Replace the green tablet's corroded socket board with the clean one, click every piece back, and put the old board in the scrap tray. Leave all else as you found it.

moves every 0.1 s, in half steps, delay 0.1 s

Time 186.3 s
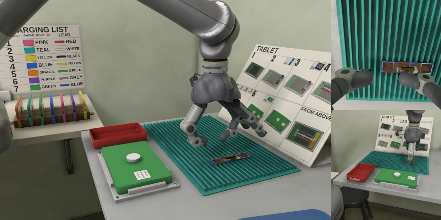C519 R529573412503600501592497539037t500469658i530624657m500529661r470624657e436465433

R552506509
R526502502
hold
hold
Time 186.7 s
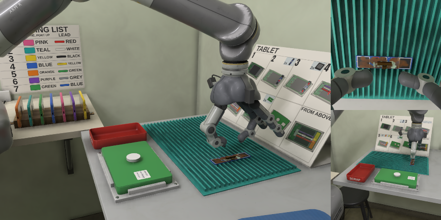C519 R539574413504600502592496538037t500469658i530625657m500529661r470625657e444474433

hold
R500516502t500504500m500496500
R500532502t500502499i500499501m500497499r500498502
R500538500t500503500i500499500m500496500r500500501
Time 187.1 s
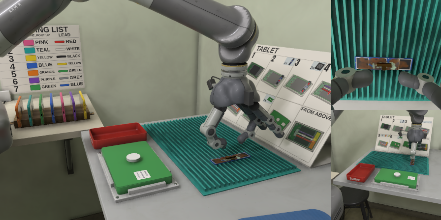C519 R538576414505600502592495538034t500470658i530625657m500527660r470625657e444475433

R500532498t500501499i500499501m500498499r500499501
R500526500i500497502r500497503
R500518500t500499500i500501499m500499500r500500499
R500508500t500500499i500497502m500498500r500500499
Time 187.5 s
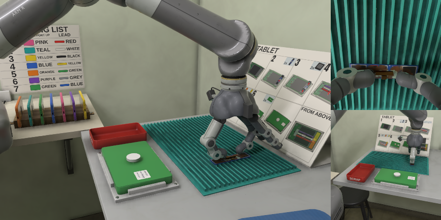C519 R539583414505600502592495538030t500472657i530623659m500525660r470622660e446477433

Rt500501500i500502498m500499500r500503497
Ri500498502m500498500r500499501
R500500500i500503498m500501500r500502499
Rt500504500m500496500r500501499
Rt500505500m500495500
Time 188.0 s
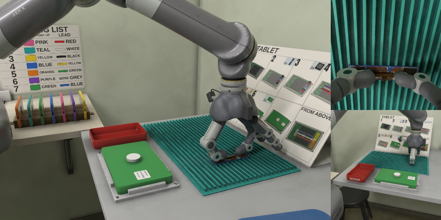C519 R539584414505600502592495538028t500472657i530623658m500523660r470623658e446478433

hold
Rt500504500m500495500
Rt500499500m500499500
Rt500500499i500498502m500497498r500503498
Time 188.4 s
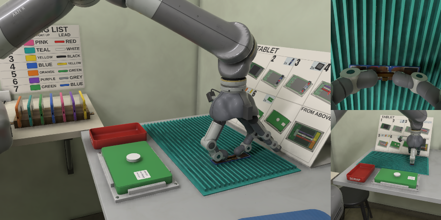C519 R539584414505600502592495538020t500476658i530625657m500520660r470620661e446478433

Ri500495504r500501500
Rt500502499i500494505m500496498r500499501
R500496500i500495504m500497499r500497503
R498484500i500494505r500497503
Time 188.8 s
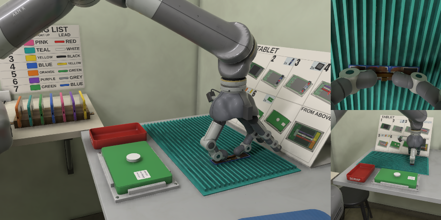C519 R539584414505600502592495538020t500475657i530620661m500519660r470620661e446478433

R492472504i500494505
R472466514r500498501
R450468523i500498501
R430472531i500501499
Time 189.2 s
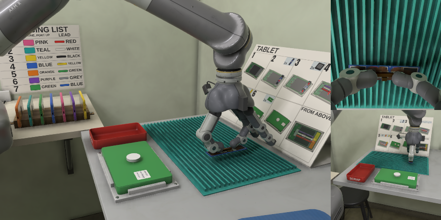C519 R534578416505600502592495538020t500475658i530614666m500519660r470614666e443473434

R418478537500500500500
R412484541i500498501
R410488541
R410492541
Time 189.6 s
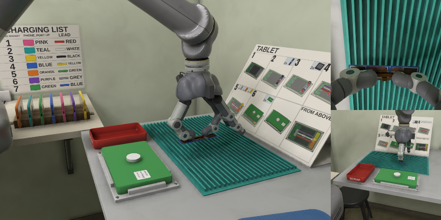C519 R516573424506600502592494538020t500475658i530613666m500519660r470611668e428460438

R410496541i500498501
R410498541e432462509
R410498543500502502500
R410500543
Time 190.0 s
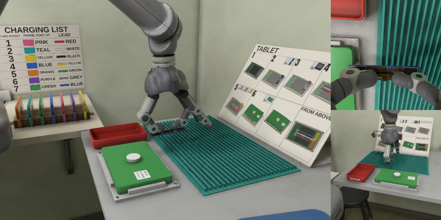C519 R496573433506600502592494538020t500475658i530610668m500519660r470611668e413449440

R408502541
R410504541
R410504541
R412506541
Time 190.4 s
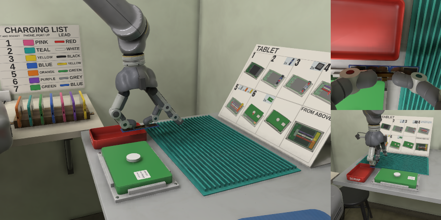C519 R476573442506600502592494538020t500475658i530610668m500519660r470611668e397442437

R418508537
R438506529
R458504520
R480502510
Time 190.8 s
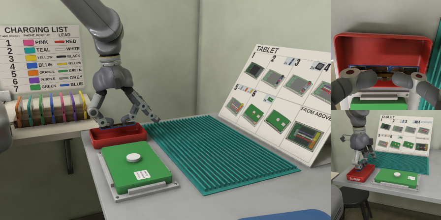C519 R460575450506600502592494538020t500476658i530610668m500519660r470611668e386438432

hold
hold
R500500500
R500502500
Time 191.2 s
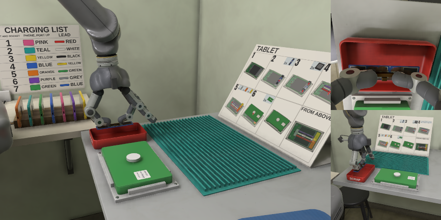C519 R458575450505600502592494538020t500476658i530610668m500519660r470611668e385438431

R506516502502500498500
R512532504502500496500
R508538502
R502536502
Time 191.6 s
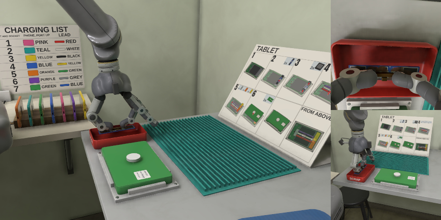C519 R460580451507600503592493538020t500476658i530610668m500519660r470611668e388439434

R498528500
R500520498
R500510498
hold
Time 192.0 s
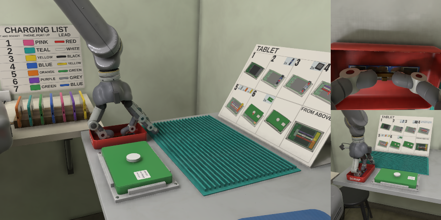C519 R460585451507600503592493538020t500476658i530610668m500519660r470611668e392441438

hold
hold
R500498502t500501500m500497499r500503498
R500494502m500499500r500502499
R500484500t500499500m500501500r500501500
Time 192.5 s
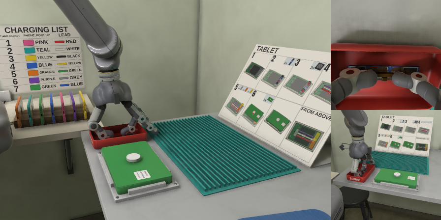C519 R460585451507600503592492538020t500476658i530610668m500519660r470611668e392441438

R500468500t500498500m500503500
R500448500t500496500m500504500
R500430498498502502500t500489500i500506496m500512500r500505496
R498414498498502504500i500510493m500512500r500507494
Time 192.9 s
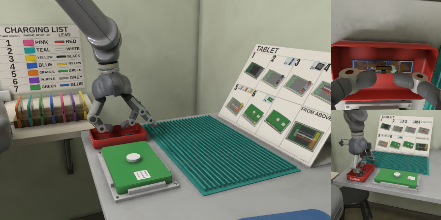C519 R460578451507600503592492538024t500474658i530610668m500521660r470611668e387439433

R496404498498500506500t500493500i500511492r500510492
R488402496496500508500i500508493
R480410494496500508500i500505496
R472444492498500508500i500503497
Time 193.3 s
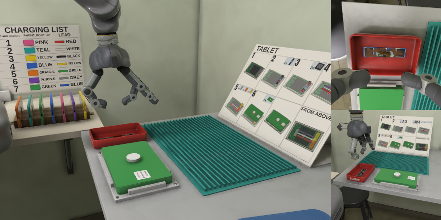C519 R458558450504600501593496537044t500465658i530621660m500533660r470616664e377436421

R470478490498500506500r500505496
R480496494i500501499r500505496
Ri500501499r500505496
Rr500503497
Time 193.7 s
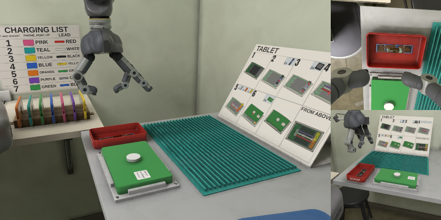C519 R453550449501600500593499537045t500465658i530624657m500533660r470622660e372436414

hold
hold
hold
hold
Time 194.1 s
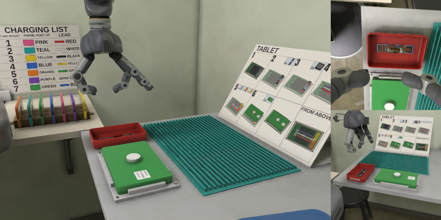C519 R453550449500600500593500537045t500465658i530624657m500533660r470624657e372435414

hold
hold
hold
hold
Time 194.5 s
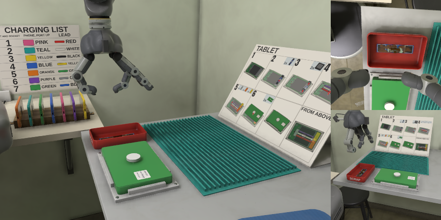C519 R453550449500600500593500537045t500465658i530624657m500533660r470624657e372435414

hold
hold
hold
hold
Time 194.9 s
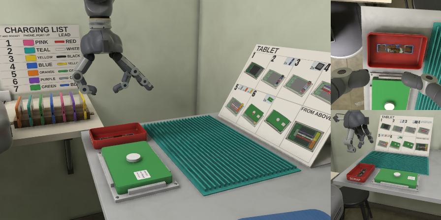C519 R453550449500600500593500537045t500465658i530624657m500533660r470624657e372435414

done
